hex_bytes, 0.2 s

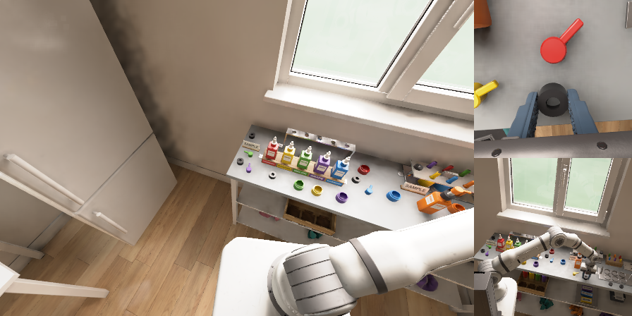R 816 734 194, 0 100 0, 93 0 -37, 33. Base. Camera 750, 0 79 62, 100 0 0

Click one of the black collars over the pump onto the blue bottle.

80B7D374D800800800FFF800800800
